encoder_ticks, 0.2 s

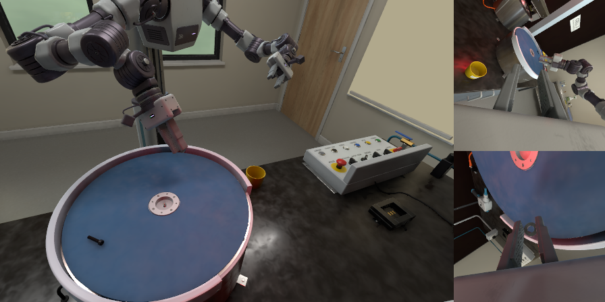R joints -34 63 45 123 -70 -29 7, 405 -516 262, 61 -11 -79, -79 4 -62, 22. L joints 54 20 -46 86 -55 13 -88, 548 -116 366, 2 -97 -23, -71 -17 68, 32. Torso joints 867. Camera 661 -908 610, -25 77 -59, 92 37 9
1660,2762,2564,3446,1248,1722,2133,22,2657,2271,1527,3023,1423,2201,1042,32,867

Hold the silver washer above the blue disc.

1694,2767,2534,3449,1272,1801,2269,14,2652,2214,1519,3010,1425,2125,1147,33,867
